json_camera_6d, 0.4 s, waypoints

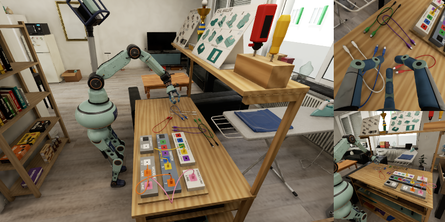R 80 -82 1372, 37 91 -17, -91 33 -24, 29, tips 0 -23 147, 19 11 147, -19 11 147. Base. Camera 1580, 0 -87 -50
{"arm": {"position": [0.080, -0.082, 1.372], "rotation": [0.163, -0.242, -0.957, -0.913, 0.331, -0.239], "gripper": 0.029, "thumb": [0.000, -0.023, 0.147], "index": [0.019, 0.011, 0.147], "middle": [-0.019, 0.011, 0.147]}, "base": [0.000, 0.000, 0.000]}

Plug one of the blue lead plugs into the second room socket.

{"arm": {"position": [0.095, -0.058, 1.381], "rotation": [0.531, -0.475, -0.702, -0.729, 0.167, -0.664], "gripper": 0.029, "thumb": [0.000, -0.023, 0.147], "index": [0.020, 0.011, 0.147], "middle": [-0.020, 0.012, 0.147]}, "base": [0.000, 0.000, 0.000]}
